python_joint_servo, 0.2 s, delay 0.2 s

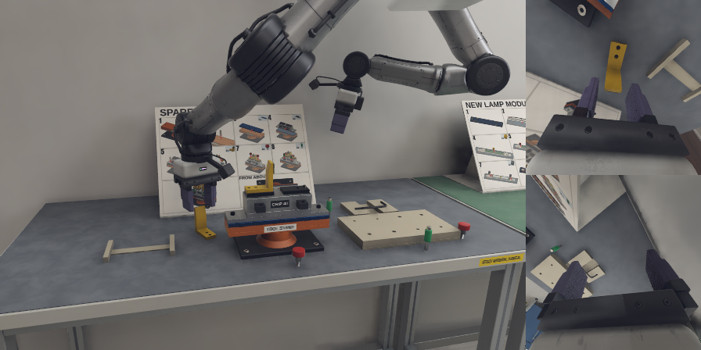R joints -40 0 0 140 -1 -87 0, 189 -233 209, 23 0 -97, 0 -100 0, 94. L joints 41 18 -78 65 49 -68 7, 493 112 73, 0 0 -100, 68 74 0, 44. Torso joints 652. Base. Camera 179 923 392, 19 -94 -28, -98 -20 0
right.servo_j([-0.697, -0.008, -0.002, 2.440, -0.010, -1.515, -0.003])
right.gripper.move(0.094)
left.servo_j([0.723, 0.313, -1.357, 1.127, 0.853, -1.182, 0.128])
left.gripper.move(0.044)
torso.move(0.652)
base.move(0.000, 0.000, 0.000)

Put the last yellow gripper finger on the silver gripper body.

left.servo_j([0.695, 0.248, -1.356, 0.966, 0.849, -1.094, 0.061])
